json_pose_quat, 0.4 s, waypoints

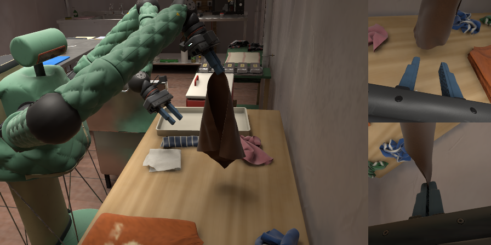R 812 -263 464, 53 -31 -79, 50 87 -1, 2. L 652 -167 246, 71 -42 -57, -51 -86 0, 35. Base. Camera 799 -1164 746, -10 88 -46, 99 9 -4
{"right": {"position": [0.812, -0.263, 0.464], "rotation": [0.315, 0.245, 0.913, -0.087], "gripper": 0.002}, "left": {"position": [0.652, -0.167, 0.246], "rotation": [0.121, 0.854, -0.234, 0.448], "gripper": 0.035}, "base": [0.000, 0.000, 0.000]}

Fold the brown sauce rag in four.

{"right": {"position": [0.811, -0.262, 0.466], "rotation": [0.315, 0.244, 0.913, -0.087], "gripper": 0.000}, "left": {"position": [0.651, -0.166, 0.247]}}
